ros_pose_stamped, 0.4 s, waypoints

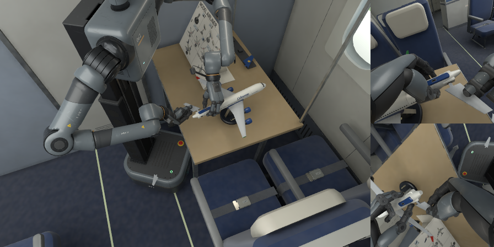R 304 -74 993, 57 82 -6, 5 -10 -99, 0, tips 17 39 124, 24 54 124, 6 53 125, -14 43 56. L 385 -63 999, -24 -23 -94, -68 73 0, 29, tips 17 -26 123, 26 -70 124, 6 -72 124, -13 -40 61. Base. Camera 530 -736 1939, -20 51 -84, 96 27 -6
right_pose: {position: {x: 0.3037, y: -0.0741, z: 0.9934}, orientation: {x: -0.704, y: 0.181, z: -0.237, w: 0.644}}
right_gripper: {position: 0.0000}
right_thumb: {thumb_x: 0.0171, thumb_y: 0.0391, thumb_z: 0.1238}
right_index: {index_x: 0.0241, index_y: 0.0540, index_z: 0.1241}
right_middle: {middle_x: 0.0056, middle_y: 0.0529, middle_z: 0.1255}
right_ring: {ring_x: -0.0135, ring_y: 0.0427, ring_z: 0.0564}
left_pose: {position: {x: 0.3851, y: -0.0626, z: 0.9990}, orientation: {x: 0.362, y: -0.916, z: 0.065, w: 0.159}}
left_gripper: {position: 0.0286}
left_thumb: {thumb_x: 0.0169, thumb_y: -0.0258, thumb_z: 0.1232}
left_index: {index_x: 0.0256, index_y: -0.0697, index_z: 0.1244}
left_middle: {middle_x: 0.0056, middle_y: -0.0720, middle_z: 0.1240}
left_ring: {ring_x: -0.0132, ring_y: -0.0403, ring_z: 0.0611}
base: {forward: 0.0000, left: 0.0000, turn_left: 0.000}

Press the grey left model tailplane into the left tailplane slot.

right_pose: {position: {x: 0.3103, y: -0.0810, z: 0.9931}, orientation: {x: -0.704, y: 0.182, z: -0.237, w: 0.644}}
right_thumb: {thumb_x: 0.0191, thumb_y: 0.0591, thumb_z: 0.1158}
right_index: {index_x: 0.0231, index_y: 0.0450, index_z: 0.1201}
right_middle: {middle_x: 0.0056, middle_y: 0.0442, middle_z: 0.1214}
right_ring: {ring_x: -0.0137, ring_y: 0.0426, ring_z: 0.0565}
left_pose: {position: {x: 0.3854, y: -0.0617, z: 0.9990}, orientation: {x: 0.362, y: -0.916, z: 0.065, w: 0.159}}
left_gripper: {position: 0.0141}
left_thumb: {thumb_x: 0.0188, thumb_y: -0.0438, thumb_z: 0.1182}
left_index: {index_x: 0.0246, index_y: -0.0593, index_z: 0.1217}
left_middle: {middle_x: 0.0056, middle_y: -0.0643, middle_z: 0.1217}
left_ring: {ring_x: -0.0132, ring_y: -0.0408, ring_z: 0.0585}
